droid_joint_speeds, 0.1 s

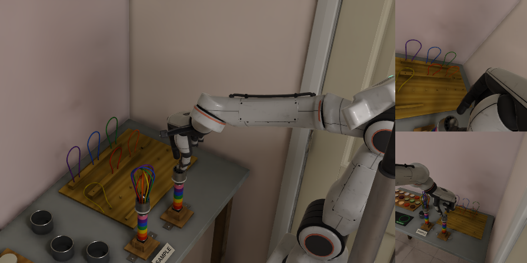R joints -7 -19 128 -51 58 50, 497 -29 220, 0 0 -100, 77 -64 0, 13, tips 21 42 176, 22 91 178, 9 62 105, -14 57 93, -30 56 84. Torso joints 510. Base. Camera -148 1135 1395, 36 -69 -63, -86 -50 6

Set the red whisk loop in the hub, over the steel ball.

[0.26, 0.29, -0.31, 0.34, -0.34, -0.52, 0.94, -0.010, 0.030, 0.000, 0.000, -0.041, 0.000, 0.000, 0.000, 0.000, 0.000, 0.000, 0.000, 0.000, 0.000, 0.000, -0.001, 0.000, 0.000, 0.00]
